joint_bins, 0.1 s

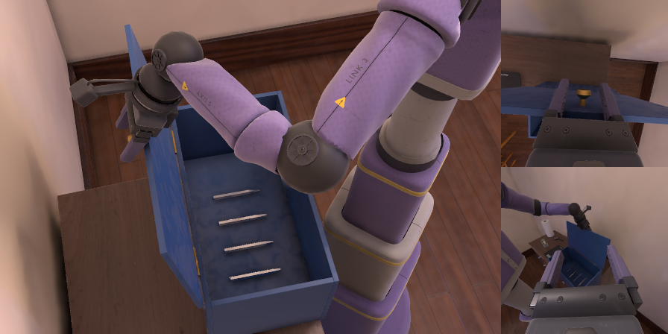R joints 23 37 -9 110 -61 72 -58, 320 -66 1456, 4 100 -7, 100 -3 5, 68. L joints 6 60 -14 104 34 -77 -115, 343 375 1248, 35 33 -88, 68 -73 0, 48. Torso joints 755. Camera -57 743 2015, 25 -46 -85, -86 -51 3

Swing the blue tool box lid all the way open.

128 128 128 128 128 128 128 255 126 128 128 130 118 132 132 195 128
